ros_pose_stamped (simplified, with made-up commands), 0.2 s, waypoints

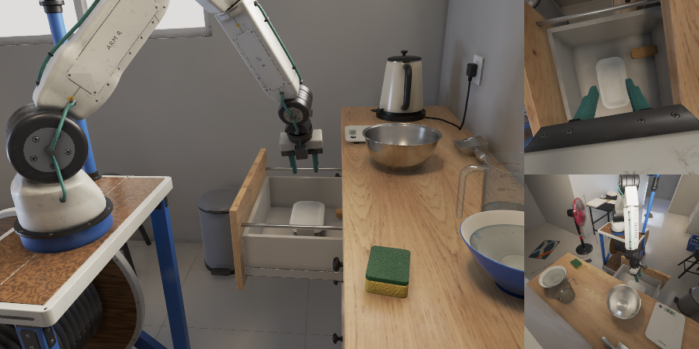R 676 423 216, 6 41 -91, 100 3 8, 49. Camera 764 -697 663, -17 91 -38, 98 17 -5
pose: {position: {x: 0.6755, y: 0.4231, z: 0.2157}, orientation: {x: -0.676, y: -0.706, z: -0.172, w: 0.122}}
gripper: {position: 0.0490}

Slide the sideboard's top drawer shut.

pose: {position: {x: 0.6525, y: 0.4207, z: 0.2368}, orientation: {x: -0.657, y: -0.732, z: -0.166, w: 0.068}}
gripper: {position: 0.0280}
